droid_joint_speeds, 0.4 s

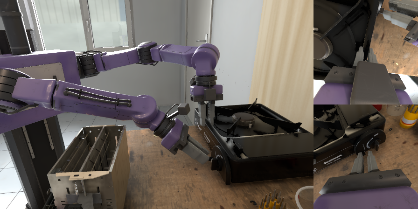R joints 98 -19 54 41 70 35 50, 702 187 35, 72 35 -60, 43 -90 0, 16. L joints 104 44 75 65 78 94 126, 650 309 78, 15 -15 -98, -71 -70 0, 17. Torso joints 566. Camera 899 -235 369, -61 71 -36, 77 64 -4

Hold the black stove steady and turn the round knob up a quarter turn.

[0.04, 0.09, 0.01, -0.01, 0.07, 0.10, -0.11, 0.73, -0.02, 0.00, 0.00, -0.01, 0.00, -0.02, 0.00, 1.00, 0.001]
